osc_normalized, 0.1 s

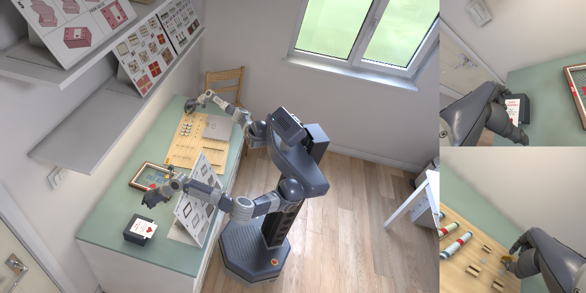R 368 -819 41, 22 -9 -97, 90 -36 24, 5, tips 15 32 125, 16 61 126, 6 44 74, -10 40 66, -21 39 60. L 691 42 202, 1 -14 -99, -100 8 -2, 64, tips 15 7 125, 15 -101 125, 6 -44 74, -9 -40 66, -21 -40 60. Base. Camera 694 877 1422, -24 -67 -70, -96 25 9

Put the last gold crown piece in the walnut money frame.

[0.001, 0.005, -0.005, 0.000, 0.000, 0.000, 0.90, 0.000, 0.000, 0.000, 0.000, 0.000, 0.000, 0.000, 0.000, 0.000, 0.000, 0.000, 0.000, 0.000, 0.000, 0.000, 0.000, 0.000, 0.000, 0.000, 0.000, 0.000, -0.32, 0.000, 0.000, 0.000, 0.000, 0.000, 0.000, 0.000, 0.000, 0.000, 0.000, 0.000, 0.000, 0.000, 0.000, 0.000, 0.000, 0.000, 0.000]
